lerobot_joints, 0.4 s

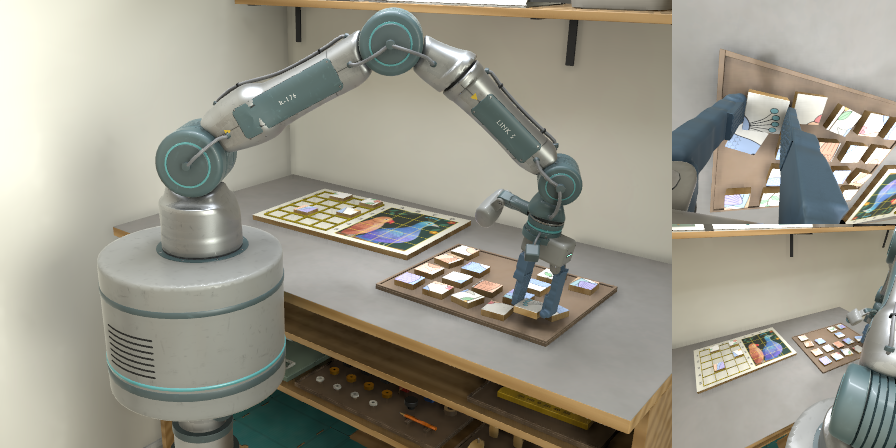R joints 62 53 81 8 56 -59, 339 -525 50, 2 20 -98, 14 97 20, 46. Torso joints 211. Base. Camera -933 -968 652, 78 53 -33, 56 -83 0
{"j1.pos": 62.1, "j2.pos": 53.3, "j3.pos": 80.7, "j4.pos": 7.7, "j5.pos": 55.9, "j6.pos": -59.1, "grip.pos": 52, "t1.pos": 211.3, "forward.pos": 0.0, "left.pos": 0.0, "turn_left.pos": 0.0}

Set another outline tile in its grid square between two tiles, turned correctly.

{"j1.pos": 54.7, "j2.pos": 46.3, "j3.pos": 91.5, "j4.pos": 12.0, "j5.pos": 49.8, "j6.pos": -45.0, "grip.pos": 45, "t1.pos": 211.3, "forward.pos": 0.2, "left.pos": 0.1, "turn_left.pos": 0.0}
